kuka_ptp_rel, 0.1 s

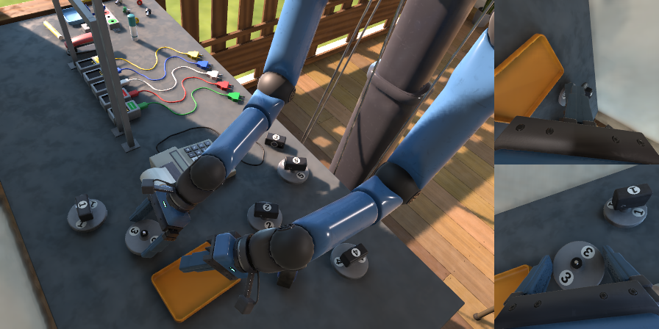R joints -20 15 79 -29 -56 -138, 657 -101 905, 70 -17 -69, -24 -97 -1, 89. L joints -4 12 93 38 -63 -136, 635 53 989, 58 -59 -56, 39 -40 83, 0. Torso joints 751. Base. Camera 782 315 1678, -46 -43 -78, -76 64 9

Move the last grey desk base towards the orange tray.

R: PTP_REL {A1 0.05, A2 0.17, A3 -0.73, A4 -0.16, A5 0.52, A6 0.28}
R: GRIP(79.1)
L: GRIP(1.2)
